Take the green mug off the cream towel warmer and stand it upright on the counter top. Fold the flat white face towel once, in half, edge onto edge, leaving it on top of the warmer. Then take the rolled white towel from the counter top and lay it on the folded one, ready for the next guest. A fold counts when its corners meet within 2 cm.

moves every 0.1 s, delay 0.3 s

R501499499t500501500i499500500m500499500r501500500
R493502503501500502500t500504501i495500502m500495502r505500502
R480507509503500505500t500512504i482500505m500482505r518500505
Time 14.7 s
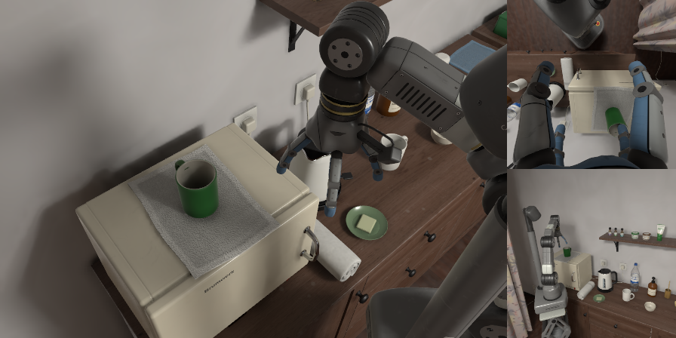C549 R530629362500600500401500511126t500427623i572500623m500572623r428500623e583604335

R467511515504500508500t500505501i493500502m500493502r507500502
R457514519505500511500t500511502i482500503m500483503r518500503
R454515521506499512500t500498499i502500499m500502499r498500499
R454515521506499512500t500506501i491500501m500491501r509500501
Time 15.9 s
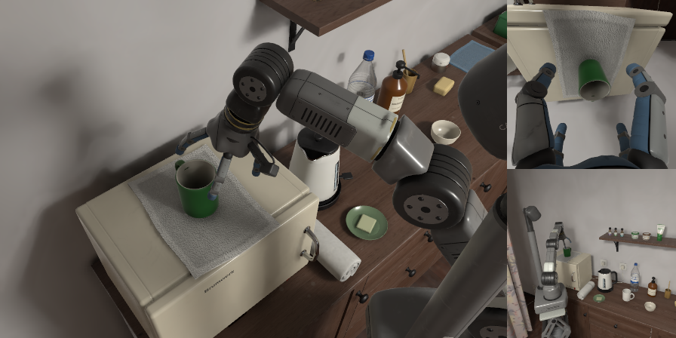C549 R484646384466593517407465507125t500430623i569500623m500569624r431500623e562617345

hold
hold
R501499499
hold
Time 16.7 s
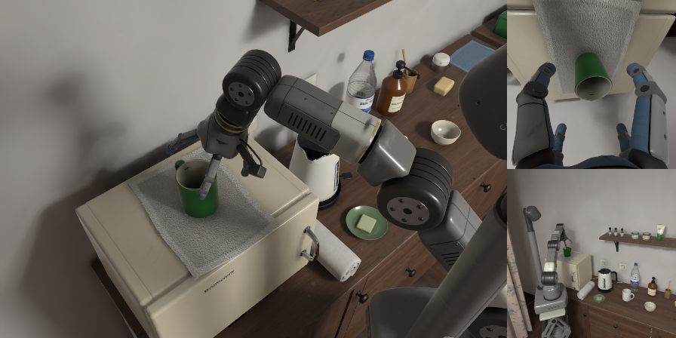C549 R481650387465592518407464507126t500430623i569500623m500569623r431500623e558622348

R489528505
R491526504499500499500
R494522503500500499500t500505500i495500500m500496500r505500500
R496518502
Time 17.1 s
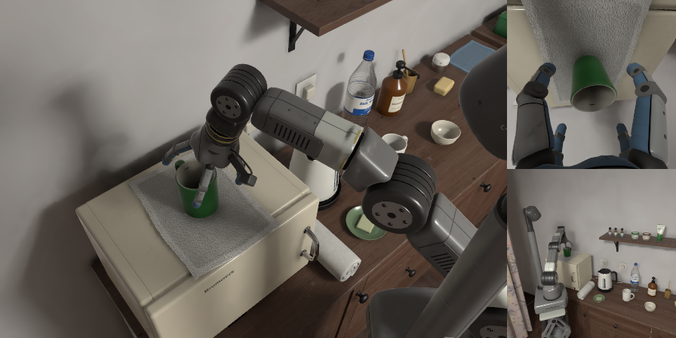C549 R477659388469594516406467508126t500430623i569500623m500569623r431500623e554627350

R497514501t500503500i499500500m500499500r501500500
R499507500t500507501i489500502m500489502r511500502
Rt500501500i499500500m500499500r501500500
Rt500506502i487500502m500488502r513500502
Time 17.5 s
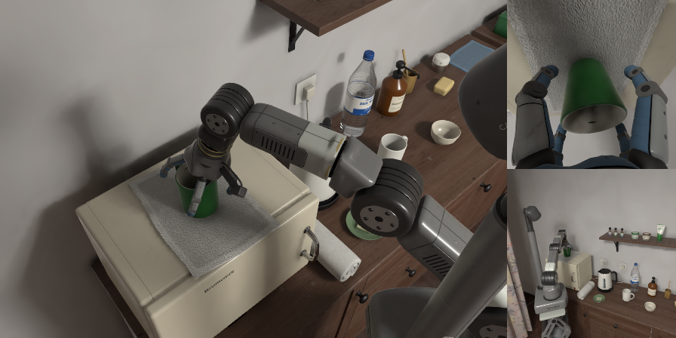C549 R474669390470594516405468508118t500435623i565500623m500566624r435500623e551631351

Rt500502500i498500499m500499499r502500499
Rt500509499i492500499m500492499r508500499
Rt500508498i493500498m500494498r507500498
Rt500508499i491500499m500492499r509500499
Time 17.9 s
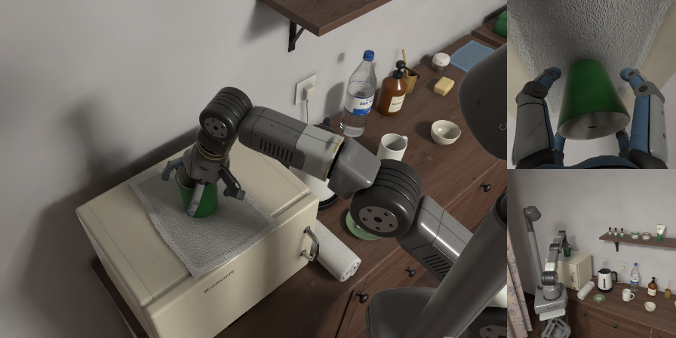C549 R473670390470594516406468508105t500440625i557500625m500558625r443500625e551631351

Rt500507500i489500500m500490500r511500500
Rt500507500i488500500m500489500r512500500
Rt500507500i488500500m500488500r512500500
Rt500496500i499500500m500492500r501500500
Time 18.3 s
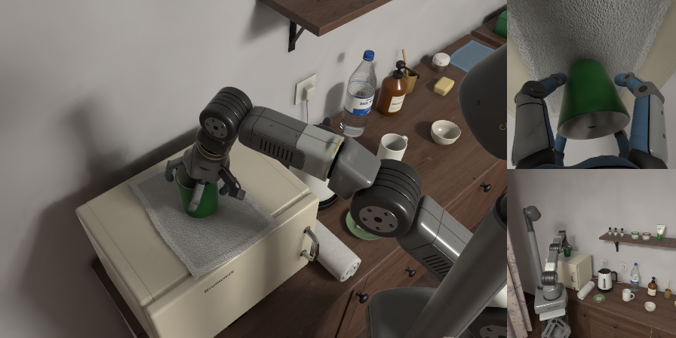C549 R473670390470594516406468508087t500449623i548500623m500550623r452500623e551631351

Rt500506500i485500498m500487498r515500498
Rt500518497i471500492m500475493r528500492
Rt500525495i462500487m500465488r537500487
hold
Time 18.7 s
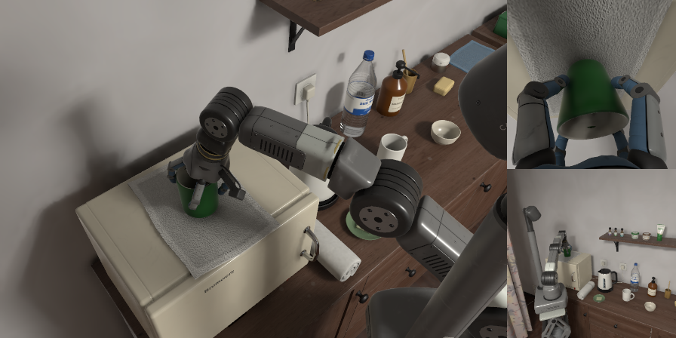C549 R473670390470594516406468508080t500450623i545500624m500543624r456500624e551631351

Rm500467489
Rt500522496
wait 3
R502498499
R502497498
hold
hold
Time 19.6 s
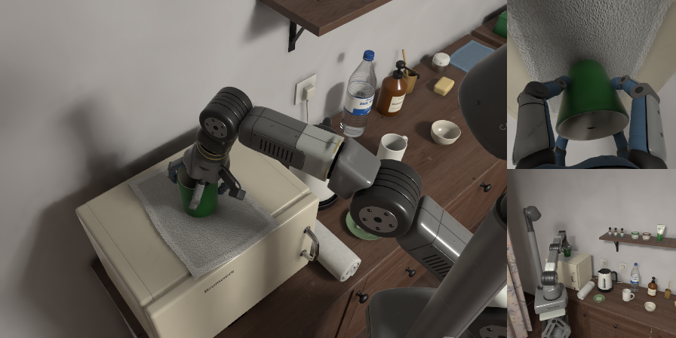C549 R473670390470594516405468508075t500453623i543500623m500541623r458500623e551631351

R502498499
hold
R505491500
R510480502
R517474504500501500500
R526476506500503500500
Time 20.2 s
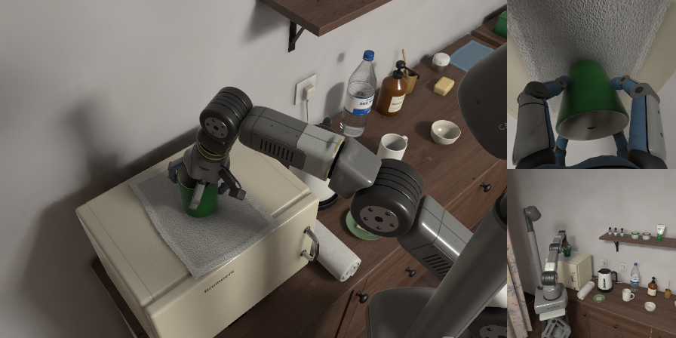C549 R474670390470594516405468508075t500453623i543500623m500541623r458500623e551631351

R535482510500506500500
R544490513500509500500
R550496515500511500500
R552499516500511500500
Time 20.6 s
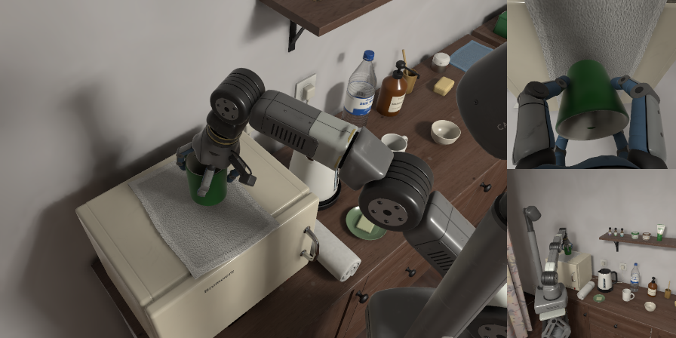C549 R480661392470594516406468510075t500453623i543500623m500541623r458500623e555626351

R552500516500511499500
R552500516499512499500
R551500516499512499500
R551501517500512499500
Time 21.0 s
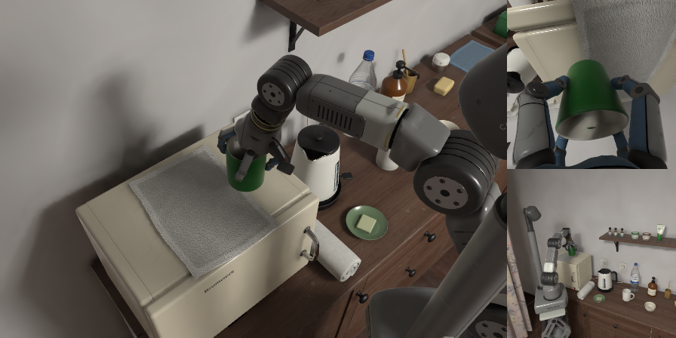C549 R500660399472594520408468524075t500453623i543500623m500541623r458500623e571612348

R550504517500511499500
R550508517500512500500
R548512517500512500500i463501487r535501487
R547515518500511499500i463501487r535501487
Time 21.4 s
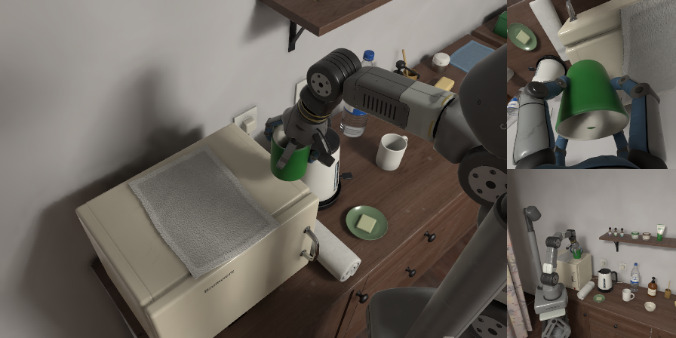C549 R525661408478594524415469542075t500453623i543500623m500541623r458500623e586605344

R545519519500511499500i463501487m501467489r535501487
R543523519500511499500i463501487m501467489r535501487
R541526518500511499500i463501487m501467489r535501487
R539529518500511500500i463502487m501467489r535502487
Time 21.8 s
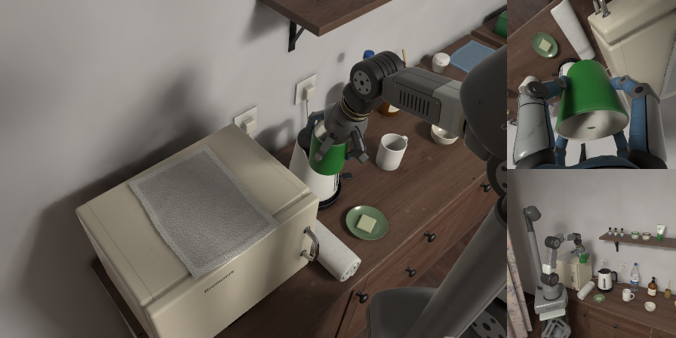C549 R543667415482595527422469554075t500453623i543500623m500541623r459500623e591604343

R538530518499510500500i463502487m501467489r535502487
R537531518499510499500i463502487m501467489r535502487
R536531518500510499500i463502487m501467489r535502487
R536532518500510500500i463502487m501467489r535502487
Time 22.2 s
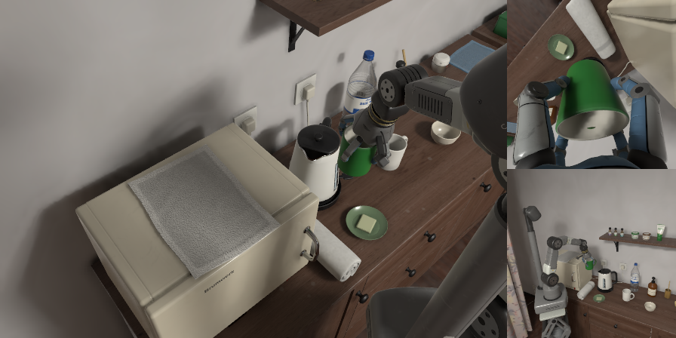C549 R561679424487595529432470567075t500453623i543500623m500541623r459500623e593605347

R537532518500510500500i463502487m501467489r535502487
R537531518500510499500i463502487m501467489r535502487
R537531518500510499500i463502487m501467489r535502487
R537531518500510500500i463502487m501467489r535502487
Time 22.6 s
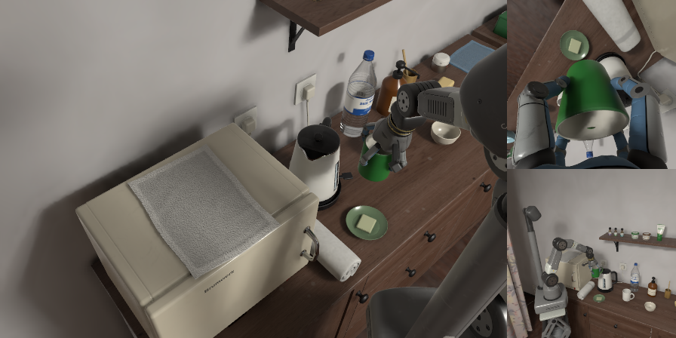C549 R579696434492595530444471578075t500453623i543500623m500541623r459500623e596610359

R536531518500510500500i463502487m501467489r535502487
R536532517500510500500i463502487m501467489r535502487
R534534517500509500500i463502487m501467489r535502487
R532536516500509499500i463502487m501467489r535502487
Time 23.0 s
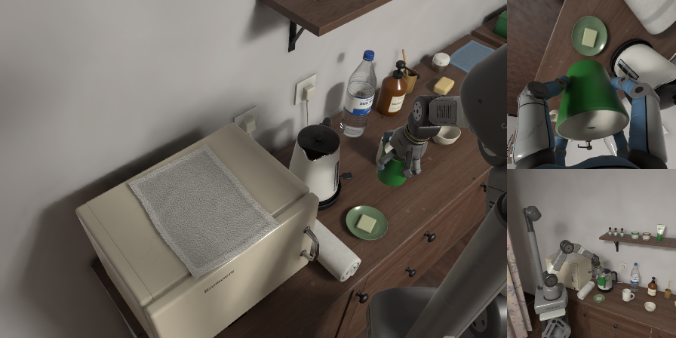C549 R595710442497595530456472586075t500453623i543500623m500541623r459500623e600618371

R527540514500508499500i463502487m501467489r535502487
R521544510500506500500i463502488m501467490r535502488
R514545506501504500500i463502488m501467490r535502488
R506543502i463502487m501467489r535502487
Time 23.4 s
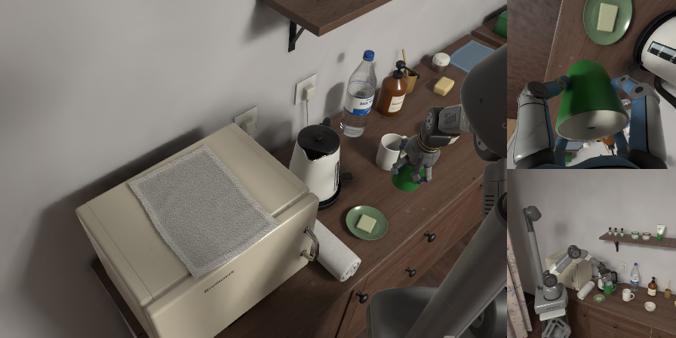C549 R608724449501596529467473590075t500453623i543500623m500541623r459500623e605627379

R502537499i463502487m501467489r535502487
R500525499i463502488m501467490r535502488
R500514499500500500500i463502488m501468490r535502488
Ri463502488m501467490r535502488
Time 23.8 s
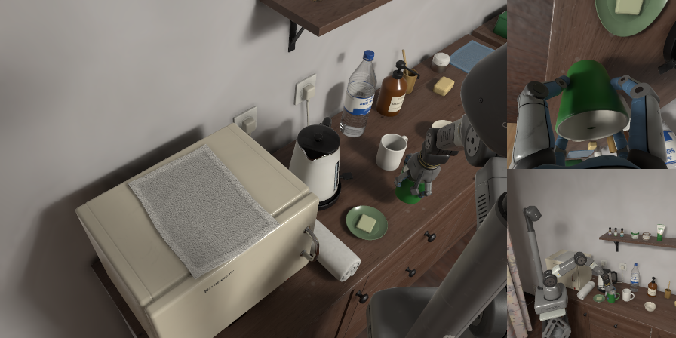C549 R614747453503596529473473592075t500453623i543500623m500541623r459500623e608644389

Ri463502488m501467490r535502488
Ri463503488m501467490r535503488
Ri463503488m501467490r535503488
R500498499i463503488m501468490r535503488
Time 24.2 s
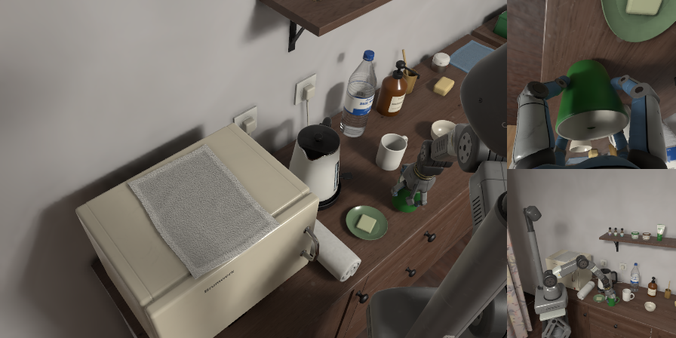C549 R614753453503596529473473592075t500453623i543500623m500541623r459500623e608647391

Ri463503488m501468490r535503488
R499498499i463503488m501467490r535503488
Ri463503488m501467490r535503488
Ri463503488m501467490r535503488
Ri463503488m502468490r535503488
Ri463503488m502468490r535503488
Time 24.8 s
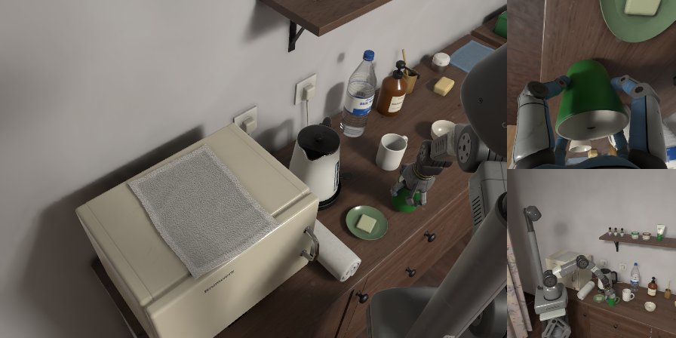C549 R614753453503596529473473592075t500453623i543500623m500541623r459500623e608647391

R501499498i463503488m502467490r535503488
R501501498i463503488m502467490r535503488
R501502499i463503488m502468490r535503488
R501503499i463503488m502468490r535503488
R500504499i463503488m502468490r535503488
R500503499i463503488m502467490r535503488
R500503499i463503488m502467490r535503488
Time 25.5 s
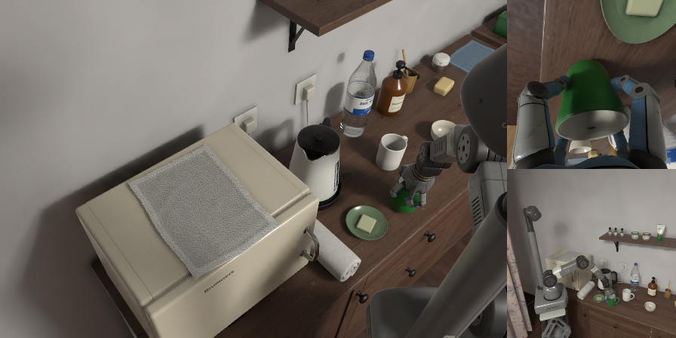C549 R614754453503596529473473592075t500453623i543500623m500541623r459500623e608648391

R501503499i463503488m502468490r535503488
R501498499i463503488m502468490r535503488
Ri463503488m502468490r535503488
Ri463503488m502468490r535503488
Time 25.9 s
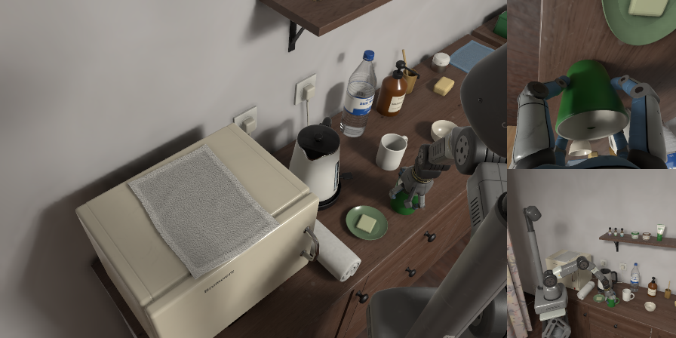C549 R614756453503596529473473592075t500453623i543500623m500541623r459500623e608650392

Ri463503488m502468490r535503488
Ri463503488m502467490r535503488
Ri463503488m502467490r535503488
Rt500521497i465502489m502469491r533502489
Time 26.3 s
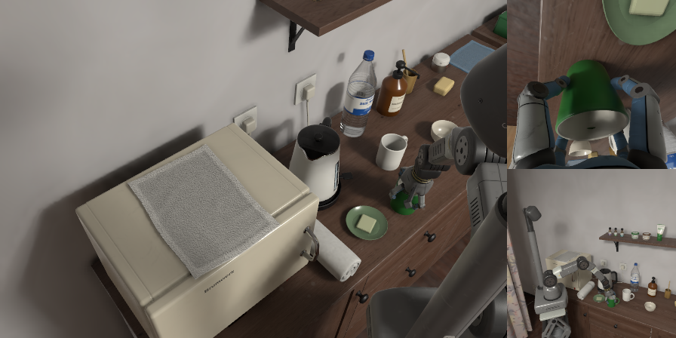C549 R614756453503596529473473592076t500452623i544500623m500542623r458500623e608650392

R501499499t500510499i482502497m501484497r517502497
Rt500499500i500500501m500500501r500500501
Rt500498500i502500500m500502500r498500500
Rt500496500i504500500m500504500r496500500
Rt500490500i511500499m500514499r486500499
Rt500489500i512500500m500513500r487500500
Rt500496500i508500500m500509500r491500500
Rt500502500i502500500
hold
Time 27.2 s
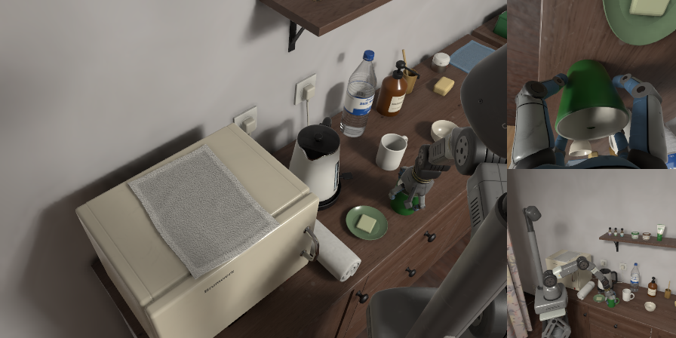C549 R614756453503596529473473592086t500447623i549500623m500547623r453500623e608650392

hold
hold
R500484499t500497500i503500500m500503500r497500500
R500469498t500508500i495500500m500494500r505500500
R497460496500498500500t500514500i489500500m500489500r511500500
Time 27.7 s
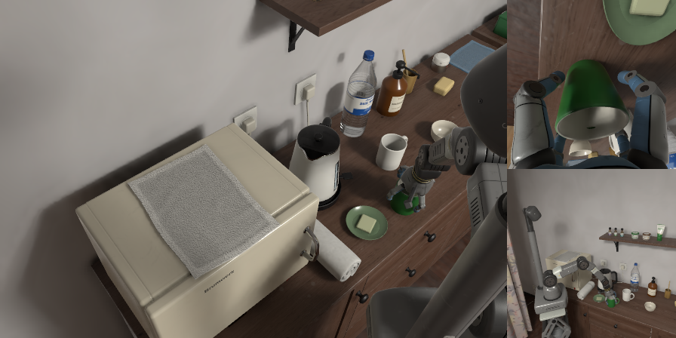C549 R614756453503596529473473592098t500444623i556500623m500555623r445500623e608650392

R492456494500496500500t500513500
R483456490500493499500t500500501i489500500m500488500r511500500
R476457486500491499500t500491500i488500500m500488500r512500500
R472456483500489499500i488500500m500488500r512500500
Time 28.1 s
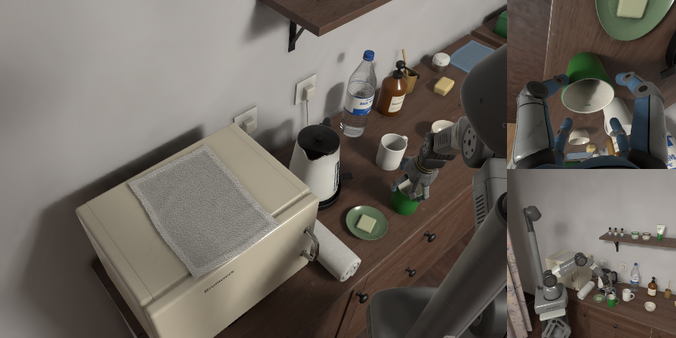C549 R612740452502596530470472591079t500455623i548500623m500548623r452500623e607638387

R471457483501488499500i488500500m500488500r512500500
R470458483501487498500i487500500m500488500r512500500
R469459483501487498500t500506500i496500499m500496499r504500499
R468461484501486499500t500517499i487500495m500487495r513500495
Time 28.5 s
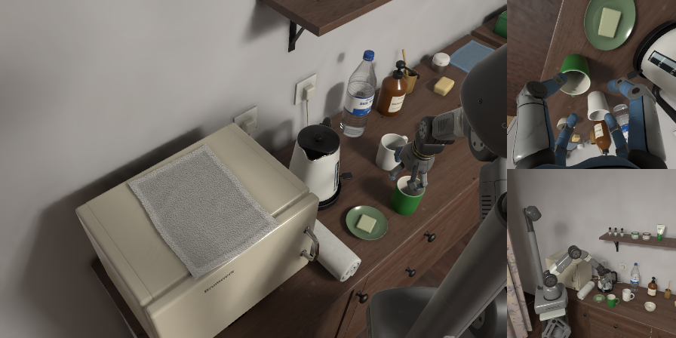C549 R602724446500595530458473586076t500447623i537500623m500536623r463500623e603626379

R466462484502485499500t500512500i495500500m500496500r505500500
R465464484503484499500t500512500i497500501r503500501
R463465485503484498500t500512500
R462466485503483498500t500512500
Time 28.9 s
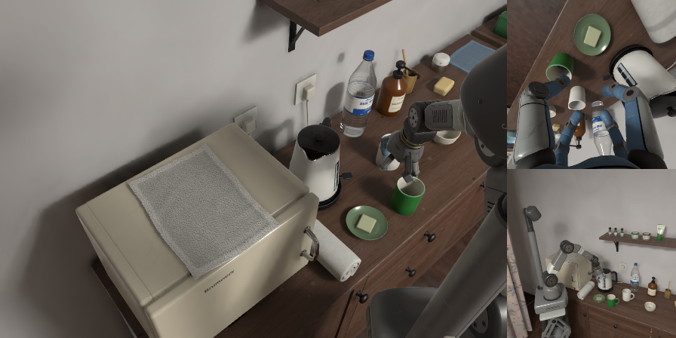C549 R585705438495594532438472573051t500459623i524500621m500523621r476500621e596613364

R462467486504482499500t500510500i499500500m500499500r501500500
R462470487504482499500t500508497i485500494m500485494r515500494
R462472488504482499500t500504500i499500500m500499500r501500500
R462473488505482499500t500506498i492500497m500492497r508500497
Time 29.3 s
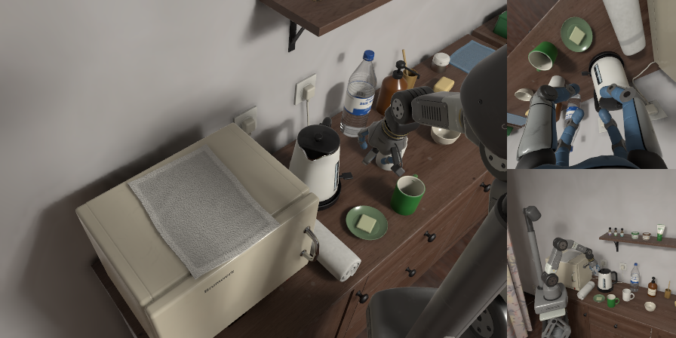C549 R568691432489593536421471553040t500471623i525500623m500525623r475500623e593607354

R462472488505482499500t500500501i507500502m500507502r493500502
R459474488504483499500t500499501i506500502r494500502
R456476488504484499500
R453479489505485500500r497500501
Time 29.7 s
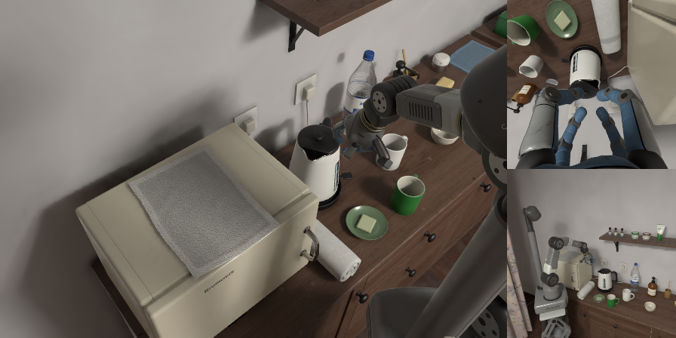C549 R553680428483591538410470531028t500477622i518500621m500518621r482500621e591606349

R452483491504487501500
R450488492504490502500
R449492494504492503500
R448496495503494504500
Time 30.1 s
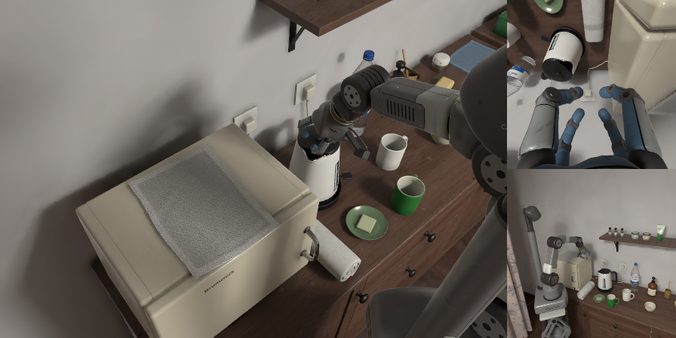C549 R533671424475589539405470507035t500475623i524500623m500524623r476500623e587606347

R449500497502496504500
R449503498502498504500
R448504498502499505500
R448505498502499505500
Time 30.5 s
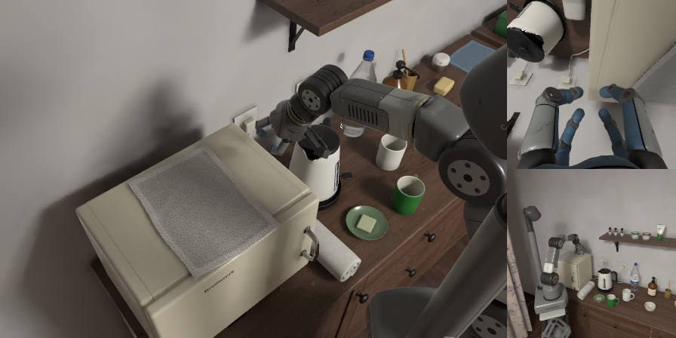C549 R510668422468586540406467495036t500475623i525500623m500524623r476500623e578610350

R450507499502499505500
R455510502
R463512505501500503500
R475512506
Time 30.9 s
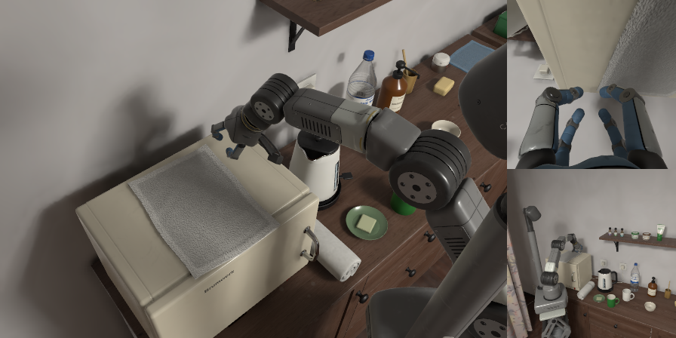C549 R484671421461582541408461492036t500475623i525500623m500524623r476500623e561624357

R487508505
R495503502
hold
hold
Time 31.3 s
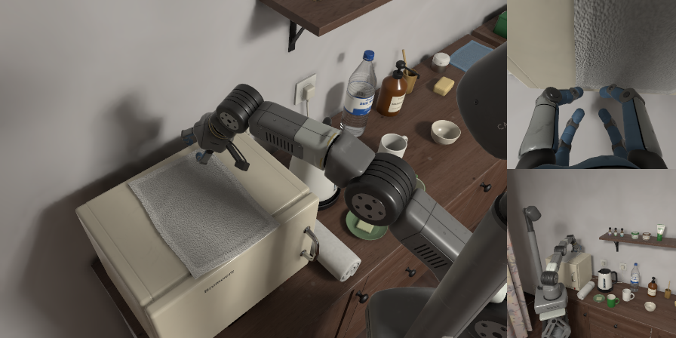C549 R471677424460581542409459492036t500475623i525500623m500524623r476500623e550641361

hold
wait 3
R503498498
hold
hold
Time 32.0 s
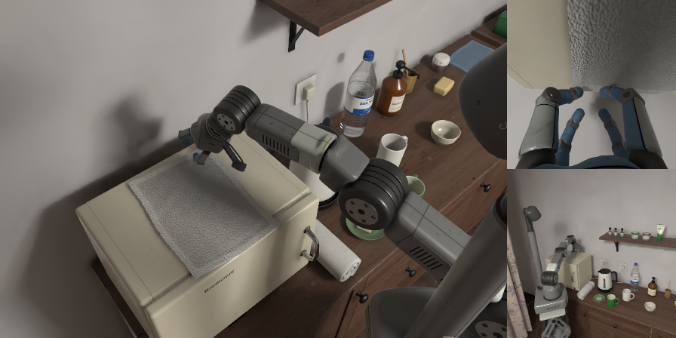C549 R471677424459581542409458492036t500475623i525500623m500524623r476500623e550642362

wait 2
R501501499
R500503501
R500504501
R500503501
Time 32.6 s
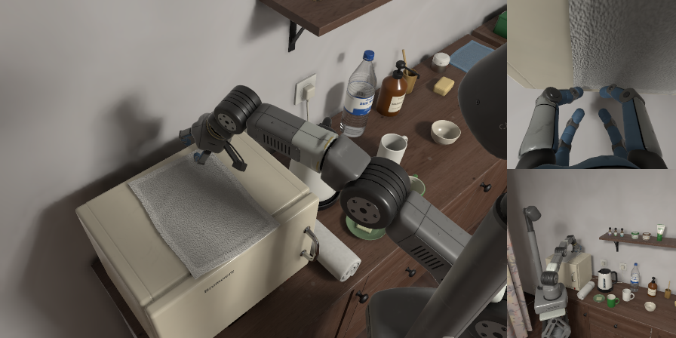C549 R471677424459581542409458492036t500475623i525500623m500524623r476500623e550641361

R500503501
R500504501
R500504500
R501503499
